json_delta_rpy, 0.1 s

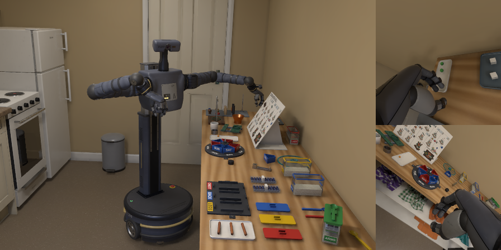R 479 -340 233, 2 6 -100, 62 78 6, 15, tips 15 32 124, 23 62 126, 7 62 125, -10 40 66, -22 39 59. L 280 756 94, 0 3 -100, -7 -100 -3, 20, tips 15 -29 124, 24 -64 126, 6 -65 125, -10 -40 66, -21 -39 59. Base. Camera 1991 -1411 744, -73 62 -29, 64 77 3

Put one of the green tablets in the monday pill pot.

{"left": {"position": {"x": -5.9, "y": 22.4, "z": -6.1}, "rotation": {"roll": 0.1, "pitch": -0.1, "yaw": 1.7}}}
